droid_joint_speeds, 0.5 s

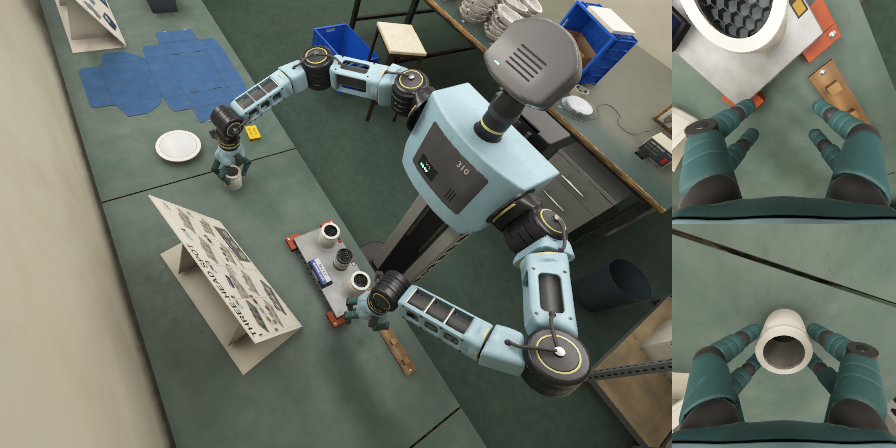R joints 70 61 -87 72 -95 73 -4, 515 -429 55, 1 0 -100, -96 -28 -1, 46, tips 18 -31 132, 19 31 131, -19 31 131, -19 -31 131. L joints 99 49 -123 121 -100 64 -149, 383 178 76, 1 0 -100, -75 66 -1, 58, tips 19 37 131, 19 -38 132, -19 -38 131, -19 38 131. Torso joints 730. Base. Camera 720 264 944, -40 -36 -84, -85 50 19

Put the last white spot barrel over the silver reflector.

[0.10, 0.10, 0.03, 0.27, -0.01, 0.14, -0.22, 0.75, 0.000, 0.013, -0.004, 0.000, -0.021, -0.006, 0.000, -0.020, -0.006, 0.000, 0.021, -0.006, 0.00, 0.00, 0.00, 0.00, 0.00, 0.00, 0.00, 0.48, 0.000, 0.000, 0.000, 0.000, 0.000, 0.000, 0.000, 0.000, 0.000, 0.000, 0.000, 0.000, 0.000, 0.000, 0.000, 0.000]
